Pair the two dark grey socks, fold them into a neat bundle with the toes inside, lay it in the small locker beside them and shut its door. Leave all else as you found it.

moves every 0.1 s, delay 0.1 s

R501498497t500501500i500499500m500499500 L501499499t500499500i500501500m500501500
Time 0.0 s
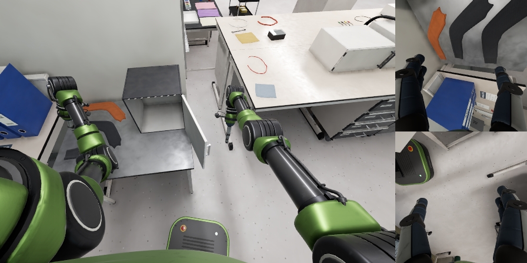C557 R543695381500600500514500599126t500425646i512574647m488574647e551609317 L347661377471588538481533408126t500575645i512426647m488426647e412633303 E508556

R505497500502504499500t500509500i500491500m500491500 L504496503504497501500t500491500i500509500m500509500
R512496506505509498500t500512500i500488500m500488500 L509492509511492501500t500488500i500512500m500512500
R519494510508515497500t500511500i500489500m500489500 L514489515516488501500t500489500i500511500m500511500
R523492512509518496500t500510499i500490499m500490499 L518487517519485501500t500489500i500511500m500511500
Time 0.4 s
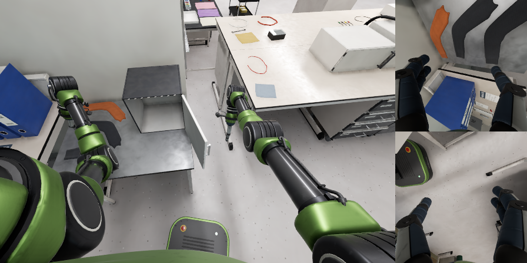C557 R546694383502600503521496598108t500436646i512562647m488562647e553612315 L349660380467584543486541410109t500564646i512438647m488438647e414634302 E508556

R524490512509520496500t500511500i500489500m500489500 L520486517520484500500t500489500i500511500m500511500
R524489511509520496500t500511500i500489500m500489500 L521485516520483499500t500489500i500511500m500511500
R525488510509521496500t500512500i500488500m500488500 L521485513520483498500t500489500i500511500m500511500
R524488507509521497500t500511500i500489500m500489500 L522485511520483497500t500489500i500511500m500511500
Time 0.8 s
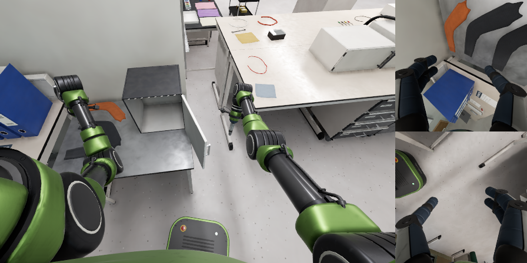C557 R553691387508599512541486590082t500450646i512549647m488549647e556618311 L355655385459574553502559419083t500551646i512450647m488450647e417637301 E508556

R525486506509521497500t500511500i500489500m500489500 L523484509520483496500t500489500i500511500m500511500
R525486504508521498500t500511500i500488500m500488500 L524485508519482495500t500489500i500511500m500511500
R524485502508521498500t500512500i500488500m500488500 L525485506518482493500t500489500i500512500m500512500
R524484500508521499500t500512500i500488500m500488500 L526485504518482492500t500488500i500512500m500512500
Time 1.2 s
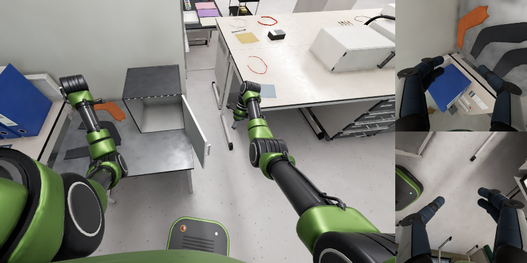C557 R561687390514597518560477577055t500463646i512535647m488535647e560624307 L361651389451564559519574435057t500537646i512464647m488464647e421640299 E508556

R524484497507521499500t500512500i500488500m500488500 L526486502518483491500t500488500i500512500m500512500
R524483495507521500500t500506499i500495499m500495499 L527486500517483490500t500495499i500504499m500504499
R523482493507521500500t500517495i500487497m500487497 L528487498516483489500t500483495i500513497m500513497
R522482491507522501500t500506499i500496499m500496499 L529487496515482488500t500495499i500504499m500504499
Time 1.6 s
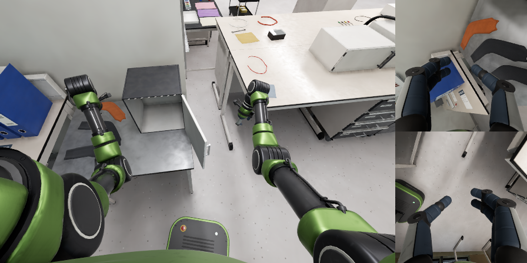C557 R568682389520596522575471559031t500476645i512524646m488524646e562630301 L369646390446559560538581455034t500525645i512474646m488474646e425643296 E508556

R521480490507522501500t500514495i500489497m500489497 L530489495515482487500t500486495i500511497m500511497
R521480487506522502500t500494502i500503501m500503501 L532490493514483486500t500504502i500498501m500498501
R520480485506521502500 L533491492514483485500
R519479483506521503500i500505502m500505502 L534492490512484484500i500496502m500496502
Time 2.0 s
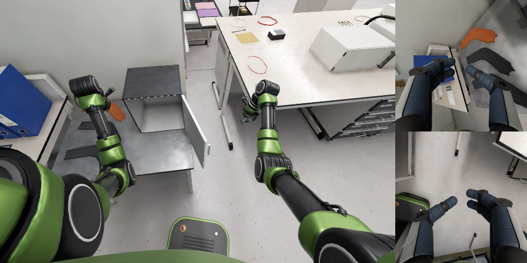C557 R574676386523594523587469538024t500479644i512521646m488521646e565635296 L378643388443557559556580477025t500521644i512479646m488479646e428645293 E508556

R518479481506521504500t500497501 L535492489511484483500
R517478479506522504500 L536493487510484482500
R515477477506522505500 L538494485510484481500
R513477475506521505500 L539494484509485480500
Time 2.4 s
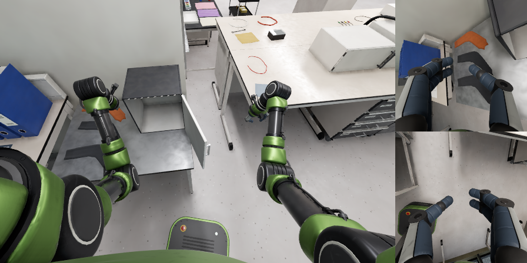C557 R579669381525594524595471515030t500476645i512523646m488523646e567640289 L390641385444561556572569497029t500523645i512477646m488477646e432648290 E508556

R512476473506521506500 L540495482508485480500
R511476471506521506500 L542495481506486479500
R509476469505521507500 L544496480505486478500
R508475468505520508500 L545496478504487477500
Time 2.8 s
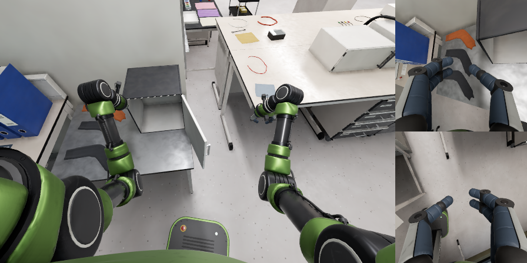C557 R583662372524594524597477491030t500476645i512523646m488523646e568644282 L402640380449569552585551514029t500523645i512477646m488477646e435650286 E508556

R506474466505520508500 L546496477503488477500
R504474464505520509500 L547496475501488476500
R501473461506520509500 L548496473500489476500
R499473460506519510500 L549496471499490476500
